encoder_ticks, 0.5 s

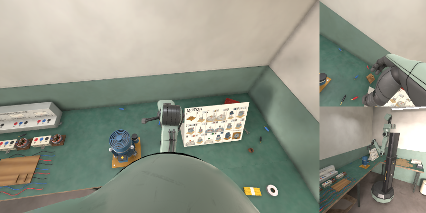R joints -6 1 140 4 -104 -4, 484 76 340, 0 0 -100, 98 22 0, 78, tips 20 8 149, 31 104 150, 8 105 149, -13 48 80. Torso joints 818. Base. Head 12 54. Camera 101 15 988, 57 12 -81, 20 -98 0
1981,2061,3644,2095,862,1998,78,20,8,149,31,104,150,8,105,149,-13,48,80,818,0,0,2048,2179,2667

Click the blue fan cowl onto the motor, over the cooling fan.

done
